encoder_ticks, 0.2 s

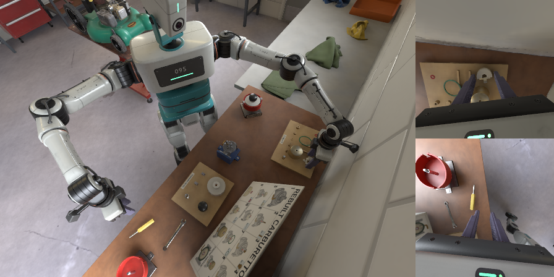R joints 115 46 -121 73 -70 83 -84, 546 -360 141, 0 0 -100, -96 -27 0, 32. L joints 92 39 -107 41 103 -80 49, 600 436 37, 0 0 -100, 74 -67 0, 55. Torso joints 396. Base. Camera 792 -69 864, -50 11 -86, 33 94 -7
3358,2570,668,2882,1255,2997,1088,32,3090,2490,826,2516,3223,1135,2604,55,396,0,0,2048

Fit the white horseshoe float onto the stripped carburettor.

3358,2570,668,2882,1255,2997,1088,32,3081,2488,829,2509,3222,1141,2600,55,396,0,0,2048
